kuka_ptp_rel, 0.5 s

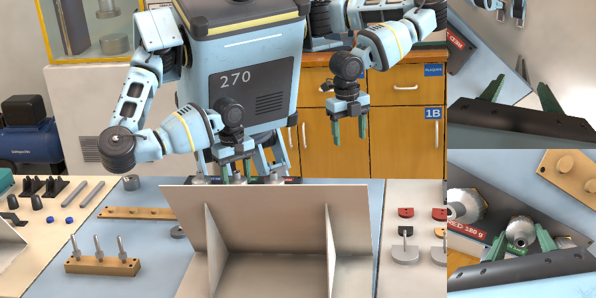R joints 74 39 -86 139 -124 99 89, 261 -132 37, -1 -1 -100, 12 -99 1, 55. L joints 120 48 -114 138 -100 74 -90, 323 190 111, 0 0 -100, -1 100 0, 68. Torso joints 449. Base. Camera 1818 -601 862, -88 25 -41, 32 94 -12

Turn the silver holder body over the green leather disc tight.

R: PTP_REL {A1 -6.94, A2 -0.66, A3 6.86, A4 -0.19, A5 -2.32, A6 4.51, A7 37.60}
R: GRIP(65.5)
L: PTP_REL {A1 -0.12, A2 -0.08, A3 -0.06, A4 -0.05, A5 -0.08, A6 -0.05, A7 0.05}
